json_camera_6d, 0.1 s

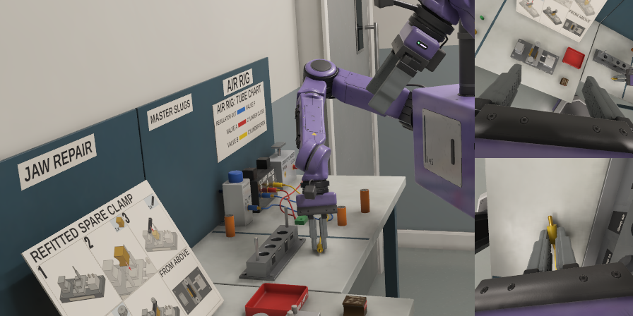R 198 208 1786, 7 100 0, -100 7 6, 12. L 227 -101 1192, -52 78 34, 13 -33 94, 94. Base. Camera 653, -8 -97 -23
{"right": {"position": [0.198, 0.208, 1.786], "rotation": [-0.057, 0.009, -0.998, -0.996, 0.072, 0.058], "gripper": 0.012}, "left": {"position": [0.227, -0.101, 1.192], "rotation": [-0.842, -0.535, -0.071, 0.127, -0.325, 0.937], "gripper": 0.094}, "base": [0.000, 0.000, 0.000]}

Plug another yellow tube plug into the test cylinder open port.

{"right": {"position": [0.194, 0.175, 1.784], "rotation": [-0.057, 0.008, -0.998, -0.996, 0.072, 0.058], "gripper": 0.000}, "left": {"position": [0.227, -0.102, 1.192], "rotation": [-0.842, -0.535, -0.071, 0.127, -0.325, 0.937], "gripper": 0.094}, "base": [0.000, 0.000, 0.000]}
